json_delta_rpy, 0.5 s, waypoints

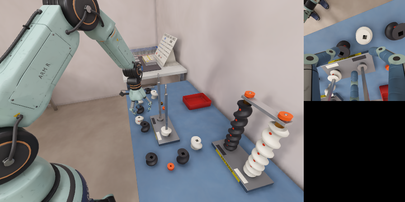R 434 252 124, 4 -3 -100, 93 36 2, 70, tips 0 -44 147, 37 22 147, -37 22 146. Base. Camera 174 -351 619, 41 72 -56, 84 -53 -7

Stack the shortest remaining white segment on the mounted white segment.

{"arm": {"position": {"x": 2.6, "y": 42.1, "z": -66.0}, "rotation": {"roll": 12.8, "pitch": 6.3, "yaw": 27.6}, "grip": 0.49, "thumb": {"thumb_x": 0.0, "thumb_y": -0.2, "thumb_z": 0.0}, "index": {"index_x": 0.2, "index_y": 0.1, "index_z": 0.0}, "middle": {"middle_x": 0.2, "middle_y": -0.6, "middle_z": 0.0}}}
